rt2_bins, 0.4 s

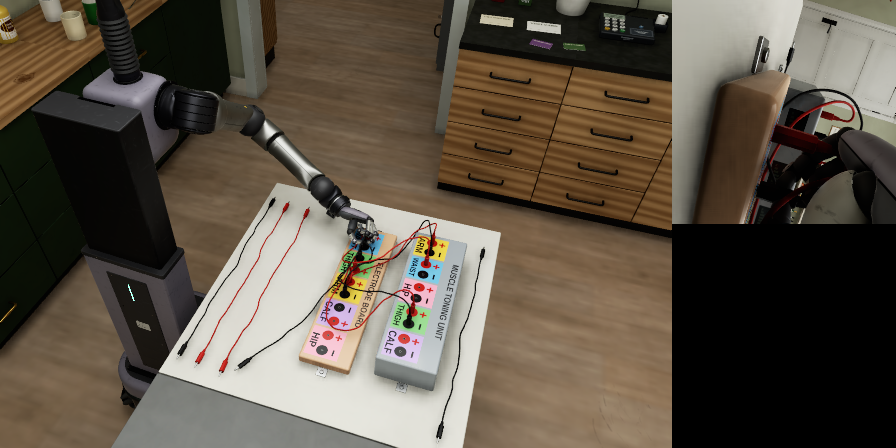R 121 -591 38, -75 -40 -53, 33 -91 23, 0, tips 10 31 90, 16 47 92, 6 38 53, -8 37 47. Base. Camera -942 -894 1185, 68 25 -69, 35 -94 1

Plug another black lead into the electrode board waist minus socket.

0 130 129 134 127 128 127 254 125 112 140 124 143 140 128 128 132 128 127 132 128 128 128
